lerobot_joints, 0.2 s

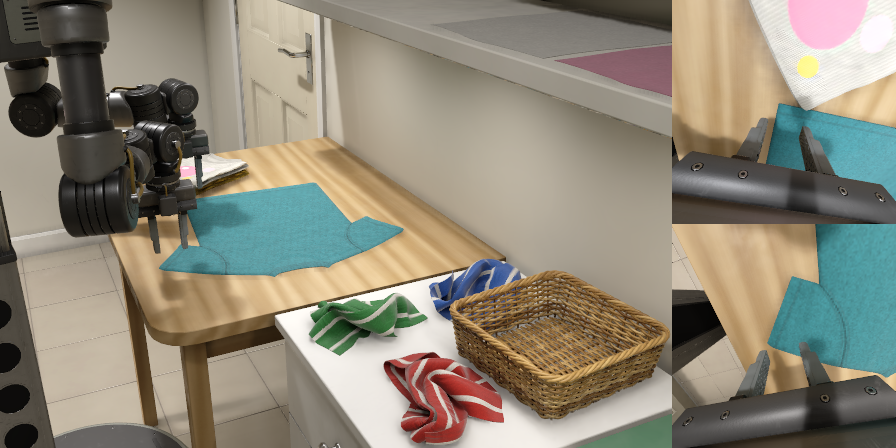R joints -7 19 -61 115 31 -96 132, 216 -113 52, 0 0 -100, 98 -18 0, 42. L joints -2 7 -30 102 37 -99 70, 363 179 53, 0 0 -100, 97 -23 0, 45. Torso joints 945. Camera -199 -1454 691, 46 79 -40, 86 -52 -2
{"right_j1.pos": -6.8, "right_j2.pos": 19.3, "right_j3.pos": -60.9, "right_j4.pos": 114.8, "right_j5.pos": 31.5, "right_j6.pos": -95.6, "right_j7.pos": 131.7, "right_grip.pos": 38, "left_j1.pos": -1.9, "left_j2.pos": 6.7, "left_j3.pos": -29.9, "left_j4.pos": 102.0, "left_j5.pos": 36.6, "left_j6.pos": -98.5, "left_j7.pos": 70.5, "left_grip.pos": 41, "t1.pos": 945.0}

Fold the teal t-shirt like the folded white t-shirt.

{"right_j1.pos": -7.1, "right_j2.pos": 19.2, "right_j3.pos": -61.5, "right_j4.pos": 114.7, "right_j5.pos": 31.9, "right_j6.pos": -95.2, "right_j7.pos": 133.3, "right_grip.pos": 38, "left_j1.pos": -1.8, "left_j2.pos": 7.3, "left_j3.pos": -30.8, "left_j4.pos": 102.0, "left_j5.pos": 37.0, "left_j6.pos": -98.6, "left_j7.pos": 71.9, "left_grip.pos": 41, "t1.pos": 945.0}
